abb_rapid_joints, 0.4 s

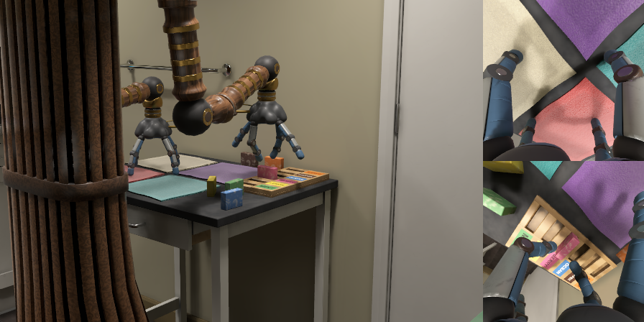R joints 3 2 -11 109 1 -110 13, 539 -175 922, 1 0 -100, 100 -7 1, 43, tips 0 -31 179, 146 0 157, 0 31 179, -146 0 157. L joints 6 -14 -3 113 -1 -100 87, 428 253 843, 0 0 -100, 0 -100 0, 195, tips 0 110 179, 110 0 179, 0 -110 179, -110 0 179. Torso joints 565. Base. Camera -1085 -1470 1327, 74 64 -20, 65 -76 0
T_ROB_R: MoveAbsJ [2.5,2.3,-10.9,108.6,0.7,-110.4,12.9], vmax, fine, tool0;
T_ROB_R: g_MoveTo 43.1;
T_ROB_R: Set_thumb [0.0,-31.5,179.1];
T_ROB_R: Set_index [145.7,0.0,157.3];
T_ROB_R: Set_middle [-0.1,31.3,179.1];
T_ROB_R: Set_ring [-145.7,0.0,157.3];
T_ROB_L: MoveAbsJ [5.7,-14.0,-2.9,113.5,-0.7,-99.5,87.1], vmax, fine, tool0;
T_ROB_L: g_MoveTo 195.4;
T_ROB_L: Set_thumb [0.0,109.8,178.8];
T_ROB_L: Set_index [109.9,0.0,178.8];
T_ROB_L: Set_middle [0.0,-109.9,178.8];
T_ROB_L: Set_ring [-109.8,0.0,178.8];
Set_torso [565.2];
Set_base [0.0,0.0,0.0];

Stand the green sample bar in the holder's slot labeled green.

T_ROB_R: MoveAbsJ [2.5,-1.6,-10.6,113.1,-0.5,-111.2,25.8], vmax, fine, tool0;
T_ROB_R: g_MoveTo 43.6;
T_ROB_R: Set_index [145.1,0.0,157.9];
T_ROB_R: Set_middle [-0.1,31.4,179.3];
T_ROB_R: Set_ring [-145.1,0.0,157.9];
